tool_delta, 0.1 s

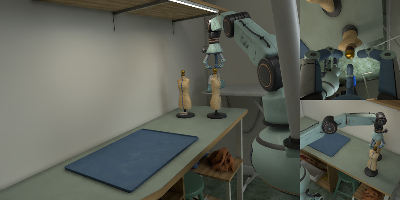R 394 111 1443, 0 100 0, 100 0 7, 39, tips 0 -28 133, 24 14 132, -24 14 132. Base. Camera 419, -2 19 98, 100 9 0

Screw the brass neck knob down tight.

R488499484500500500501t500500500i500500500m500500500
